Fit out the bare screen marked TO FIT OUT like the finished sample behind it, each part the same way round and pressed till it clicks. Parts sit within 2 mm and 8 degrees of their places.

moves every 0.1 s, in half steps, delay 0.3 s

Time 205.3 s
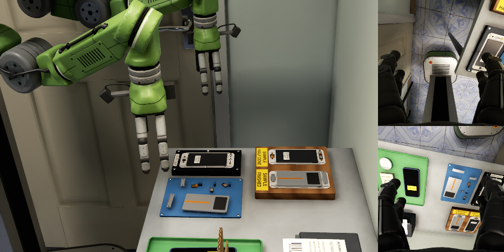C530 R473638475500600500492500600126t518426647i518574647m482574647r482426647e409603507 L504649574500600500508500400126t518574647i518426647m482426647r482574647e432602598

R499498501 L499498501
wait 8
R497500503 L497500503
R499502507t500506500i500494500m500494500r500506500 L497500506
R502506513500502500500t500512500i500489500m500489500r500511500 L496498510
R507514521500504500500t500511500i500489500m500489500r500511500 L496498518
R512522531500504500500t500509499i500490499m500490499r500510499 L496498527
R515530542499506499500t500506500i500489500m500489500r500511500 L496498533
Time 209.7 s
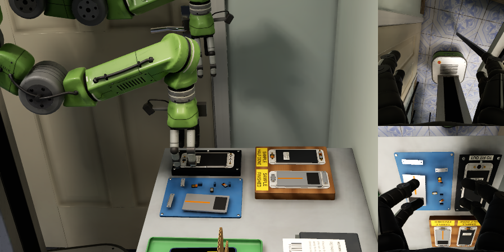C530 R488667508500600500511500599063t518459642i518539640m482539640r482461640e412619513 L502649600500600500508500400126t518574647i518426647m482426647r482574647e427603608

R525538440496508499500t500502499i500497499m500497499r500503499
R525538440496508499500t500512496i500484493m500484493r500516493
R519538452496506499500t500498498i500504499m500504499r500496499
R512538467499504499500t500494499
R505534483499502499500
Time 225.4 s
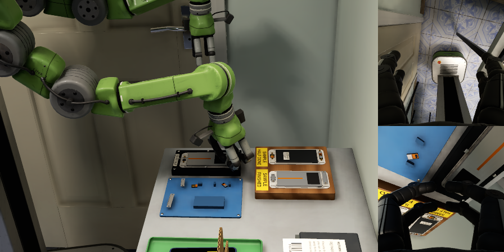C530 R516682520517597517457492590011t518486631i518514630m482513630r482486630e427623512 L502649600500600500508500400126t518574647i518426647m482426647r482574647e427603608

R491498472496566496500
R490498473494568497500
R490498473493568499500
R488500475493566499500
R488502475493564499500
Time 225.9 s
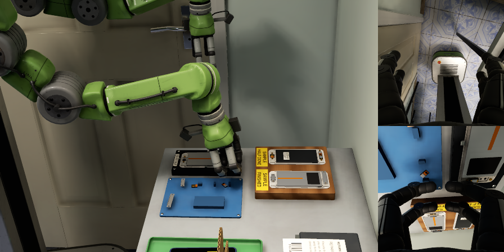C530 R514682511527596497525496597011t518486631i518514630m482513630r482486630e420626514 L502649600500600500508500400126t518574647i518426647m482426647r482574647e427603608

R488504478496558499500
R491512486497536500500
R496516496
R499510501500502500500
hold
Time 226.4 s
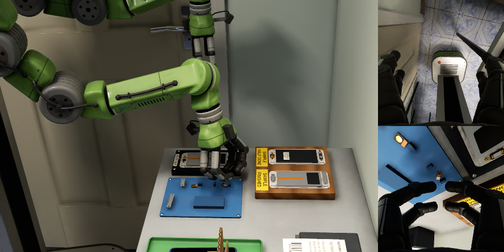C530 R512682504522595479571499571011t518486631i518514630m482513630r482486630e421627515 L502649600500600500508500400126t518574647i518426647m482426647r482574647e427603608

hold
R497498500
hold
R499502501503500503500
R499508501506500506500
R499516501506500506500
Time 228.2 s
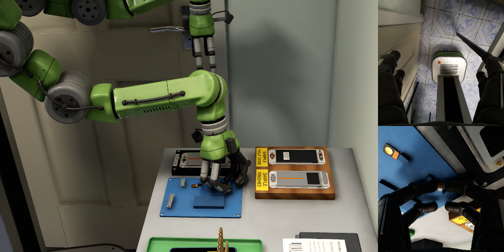C530 R511689504516597482575500566010t518487630i518513630m482513630r482487630e424627514 L502649601500600500508500400126t518574647i518426647m482426647r482574647e427603608

Rt500498500i500501500m500495500r500505500
Rt500500499i500498499m500499499r500502499
Rt500502498i500495497m500496497r500504497
R497500500
R496492501t500503499i500494498r500504497
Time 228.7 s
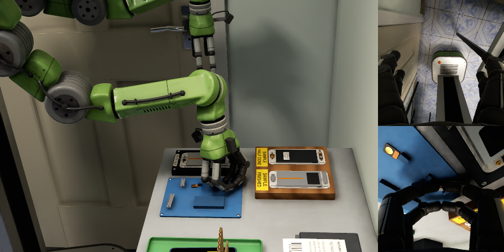C530 R511689504516597482575500566003t518491630i518510630m482507631r482494631e424627514 L502649601500600500508500400126t518574647i518426647m482426647r482574647e427603608

R497486500
R499478501t500504498m500496497
R499476501500498500500i500496498m500496498
R500472508501482499500t500503499i500497498m500498499r500502499
R504472515501464499500
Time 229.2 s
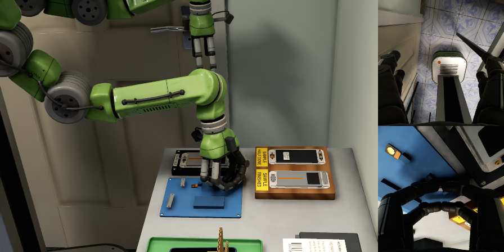C530 R511688504516597482575500566002t518490631i518509631m482507630r482494630e424626514 L502649600500600500508500400126t518574647i518426647m482426647r482574647e427603608

R507482524501448499500
R509492531504436499500
R509498534506432497500
R510498532506432497500
R508498532504430499500i500496498m500497499
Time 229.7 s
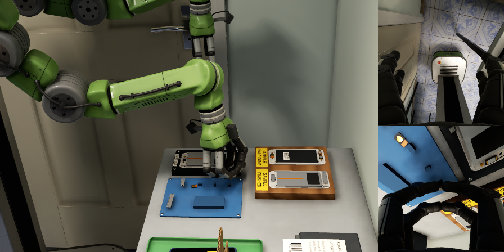C530 R513682508521597489551499586002t518491631i518509631m482507630r482494630e422626514 L502649600500600500508500400126t518574647i518426647m482426647r482574647e427603608

R505496532504430499500t500503498i500495497m500496498r500503498
R505498532506432500500t500504498i500494497r500504498
R505498532506432500500m500495498r500505498
R502498533504430501500
R502498533504430501500t500504497
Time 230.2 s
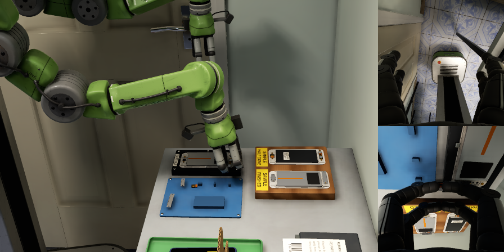C530 R515682518524597509489494599002t518491631i518509631m482507630r482494630e424625513 L502649600500600500508500400126t518574647i518426647m482426647r482574647e427603608

R500498534506430503500
R499498533504430504500
R498498531503432503500
R498498531503432503500
R499498530501430504500
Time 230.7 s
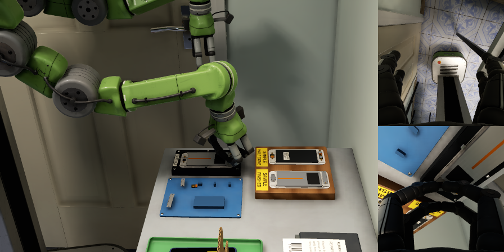C530 R516682527510596525431489572002t518491631i518509631m482506630r482494630e433621513 L502649600500600500508500400126t518574647i518426647m482426647r482574647e427603608

R499498527501434504500
R496502518503454503500
R496508510501476501500
Rm500496498r500504498
R497500500499498499500t500502499i500496498m500498499r500503499
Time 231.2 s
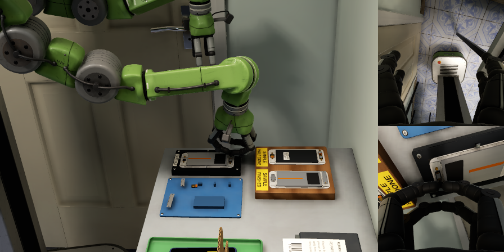C530 R515682535490596527403485518002t518491631i518509631m482506630r482494630e445614515 L502649600500600500508500400126t518574647i518426647m482426647r482574647e427603608

Rt500502498
R497498500500500500500r500503498
R497500500m500497498
R499502501
R499504501
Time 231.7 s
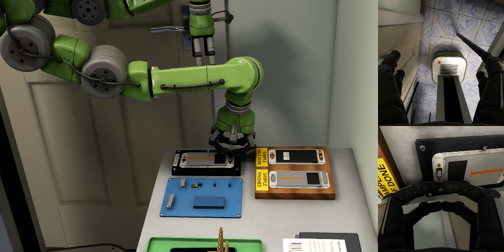C530 R515683535488596526402485512002t518491631i518509631m482507631r482494631e446613516 L502649600500600500508500400126t518574647i518426647m482426647r482574647e427603608

R499508501
R499510501
R499508501
R497506500
hold
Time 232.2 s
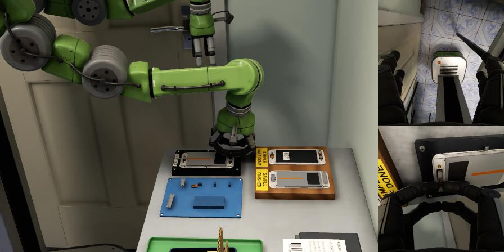C530 R515685536488596526402484512002t518491630i518509631m482507630r482494630e446614516 L502649600500600500508500400126t518574647i518426647m482426647r482574647e427603608

hold
R497500500t500501499i500498499m500499499r500501499
R497498500t500501500i500500501m500499500r500501500
Rt500499500i500501500m500501500r500499500
R497496500t500498500i500502500m500502500r500498500
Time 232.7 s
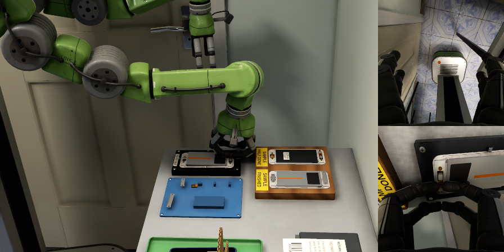C530 R515686536488596526402484512002t518491630i518509631m482507630r482494630e446614516 L502649601500600500508500400126t518574647i518426647m482426647r482574647e427603608

R497490500t500497500i500503500m500503500r500497500
R497484500t500497500i500504500m500503500r500497500
R497486500m500505500r500494500
hold
Rt500499500
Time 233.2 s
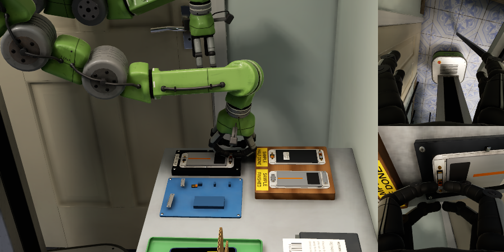C530 R515684536488596526402484512008t518488630i518512631m482510631r482491631e446614516 L502649600500600500508500400126t518574647i518426647m482426647r482574647e427603608

hold
Rt500498501i500501500m500502500r500498500
R497494497500506500500
R491488492499514499500t500499500m500501500r500499500
R483490480497530497500
R474496469496548496500
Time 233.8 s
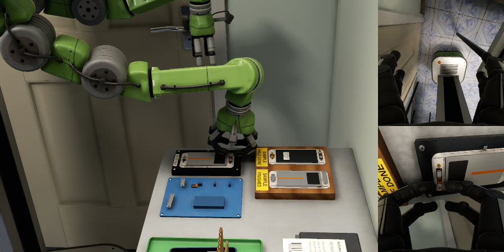C530 R515684536488596526402484512012t518486631i518514631m482514631r482486631e446614516 L502649600500600500508500400126t518574647i518426647m482426647r482574647e427603608

R468500464494560494500
R467498462493562496500
R467498459494564497500
R467500459493564499500
R467500459493564499500
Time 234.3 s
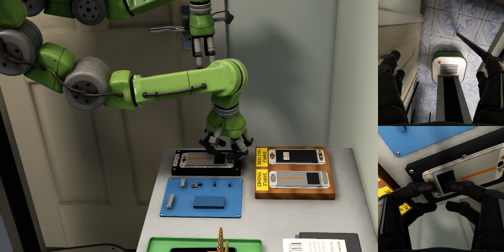C530 R510682528502597525414489550013t518485631i518515631m482515631r482485631e430621513 L502649600500600500508500400126t518574647i518426647m482426647r482574647e427603608

R465500458492564500500
R464500457492564500500
R465500458492562500500
R465502461493558502500
R470506465494552503500
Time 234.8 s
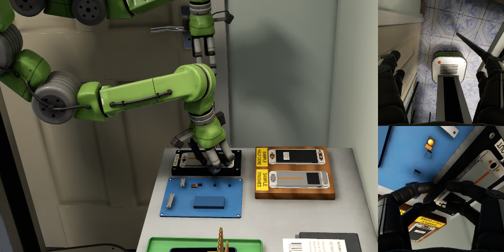C530 R502682516515598513458495591013t518485631i518515631m482515631r482485631e414626513 L502649600500600500508500400126t518574647i518426647m482426647r482574647e427603608

R481512479496532501500
R493516493497512500500
R497512500
hold
hold
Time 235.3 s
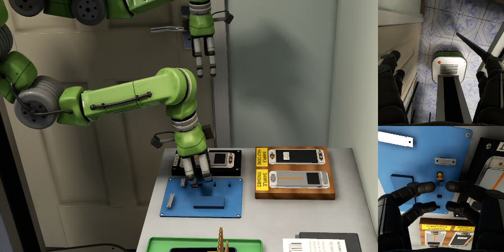C530 R495684508517598501499499600013t518485631i518515631m482515631r482485631e408628513 L502649600500600500508500400126t518574647i518426647m482426647r482574647e427603608

R497498500
hold
R500502500
R500508500500502500500
R499516501
R497520503
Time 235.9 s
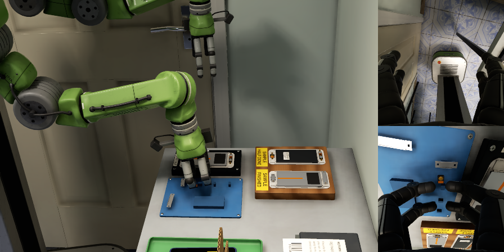C530 R495685507517599500500500600013t518485631i518515631m482515631r482485631e407628513 L502649600500600500508500400126t518574647i518426647m482426647r482574647e427603608

R499516501
R497510500
R497506500
hold
Ri500501500
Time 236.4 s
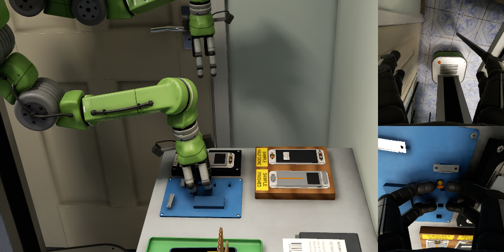C530 R495690508517599500500500600013t518485630i518514631m482515631r482485631e407629513 L502649600500600500508500400126t518574647i518426647m482426647r482574647e427603608

hold
Rt500503501i500498501m500497500r500503500
Rt500504501i500496501m500495500r500505500
Rt500504501m500495500r500505500
Rt500503500i500495500m500495500r500505500
Rt500501500i500498500m500495500r500505500
Rt500498500i500501500m500495500r500505500
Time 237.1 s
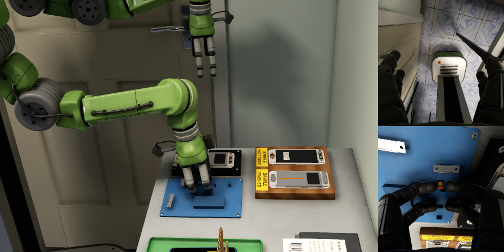C530 R495690508517599500501500600008t518488630i518513630m482513631r482487631e408629513 L502649600500600500508500400126t518574647i518426647m482426647r482574647e427603608

Rt500500499i500498499m500499499r500501499
Rt500502499i500495498m500497497r500503497
R497500500t500504499i500494498m500496497r500505497
R497494500
R497486500r500504498
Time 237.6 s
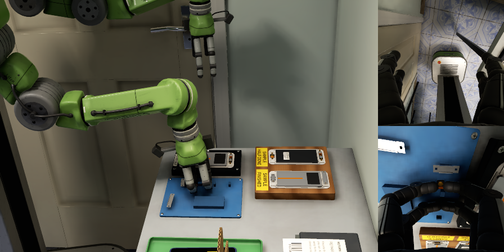C530 R495690508517599500501500600006t518489630i518511630m482507631r482493631e408629513 L502649601500600500508500400126t518574647i518426647m482426647r482574647e427603608

R499480499i500494497
R497476500500504500500
R496472507500518500500
R495472514500532500500
R492480520500548500500
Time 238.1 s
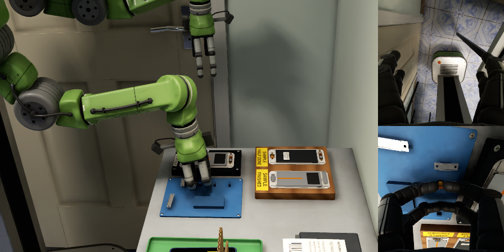C530 R495687507517599500501500600005t518489631i518511631m482507630r482494630e407629513 L502649600500600500508500400126t518574647i518426647m482426647r482574647e427603608

R489490523500560500500
R486498526500566500500
R486498528500566500500
R485498527500566500500
R485498527500566500500
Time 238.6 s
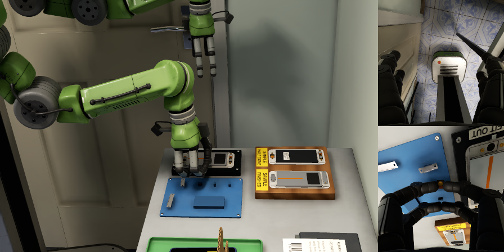C530 R493682512516599493541500591005t518489631i518511631m482507630r482494630e407628514 L502649600500600500508500400126t518574647i518426647m482426647r482574647e427603608

R483498529501566501500
R482498530501566501500
R482498530500566500500
R482498530500566500500
R481500531500566500500
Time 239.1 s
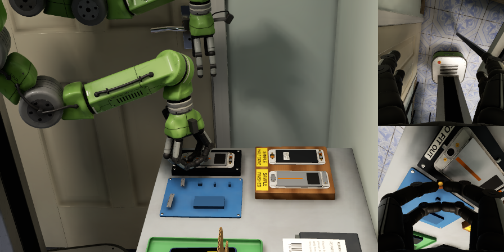C530 R489682520507599485589500545005t518489631i518511631m482507630r482494630e408629516 L502649600500600500508500400126t518574647i518426647m482426647r482574647e427603608

R483500531500562500500
R488504521500542500500
R493508510500522500500
R496508504
hold
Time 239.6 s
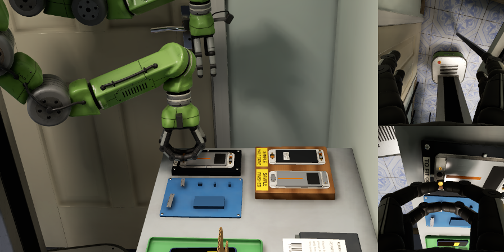C530 R485682527499598483600500494005t518489631i518511631m482507630r482494630e411629518 L502649601500600500508500400126t518574647i518426647m482426647r482574647e427603608

hold
hold
R499500499
R497504500501500499500
R497506500
R497508500
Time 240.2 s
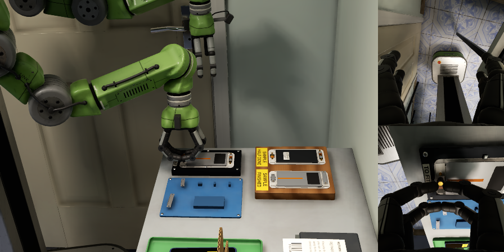C530 R484684528498598483599500488005t518489631i518511631m482507630r482494630e411630518 L502649601500600500508500400126t518574647i518426647m482426647r482574647e427603608

R499506499
R497504500
hold
hold
Rt500502499i500497498m500498499r500502499
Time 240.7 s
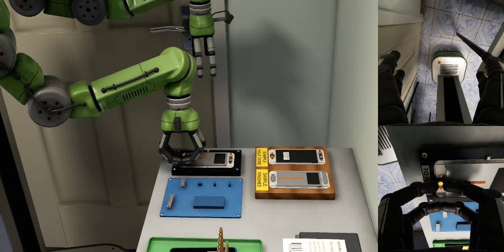C530 R484685528498599483599500488005t518489631i518511631m482507630r482494630e411630518 L502649600500600500508500400126t518574647i518426647m482426647r482574647e427603608

R499498499t500500501i500499500m500499500r500501500
Rt500499500i500501500m500501500r500499500
R499496501t500498500i500502500m500502500r500498500
R499490501t500497500i500503500m500503500r500497500
R499484499t500496500i500504500m500506500r500493500
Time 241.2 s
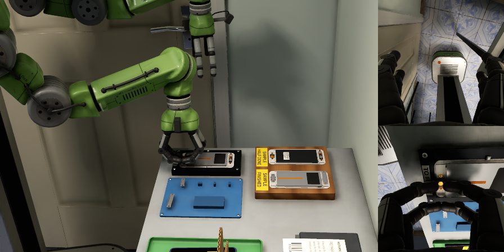C530 R484685528498599483599500488005t518489631i518511631m482507630r482493630e411630518 L502649601500600500508500400126t518574647i518426647m482426647r482574647e427603608

R499488499m500506500r500493500
hold
hold
hold
R499492501
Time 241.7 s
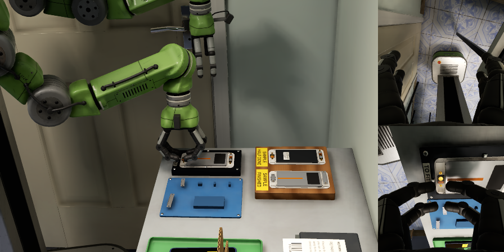C530 R484683528498599483599500488014t518485631i518515631m482514630r482486630e411630518 L502649600500600500508500400126t518574647i518426647m482426647r482574647e427603608

R499484501500498500500
R497482506507490498500
R499484513514480500500
R502484516517474500500
R502488516517474500500
R499492513516478501500
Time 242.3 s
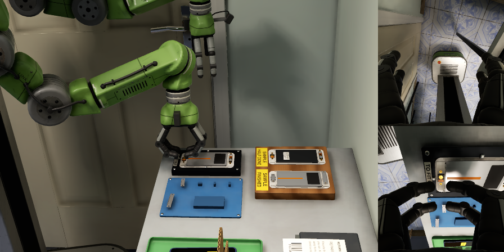C530 R484680529500599487600500493015t518485631i518515631m482515630r482485630e410629517 L502649601500600500508500400126t518574647i518426647m482426647r482574647e427603608

R499492510511482503500
R500494506
hold
hold
hold
